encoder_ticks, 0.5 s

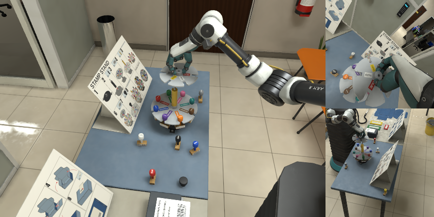R joints 37 41 87 51 -90 -17, 547 -442 301, 0 0 -100, 95 32 0, 20, tips 15 30 123, 25 66 125, 6 66 124, -10 43 56, -22 42 51. Torso joints 445. Base. Camera 303 319 888, 27 -65 -71, -93 -37 -1
2470,2509,3042,2634,1025,1858,20,15,30,123,25,66,125,6,66,124,-10,43,56,-22,42,51,445,0,0,2048

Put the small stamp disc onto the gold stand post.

2477,2468,2974,2627,1055,1759,6,18,60,110,22,49,119,6,51,118,-11,43,56,-21,41,52,445,0,0,2048
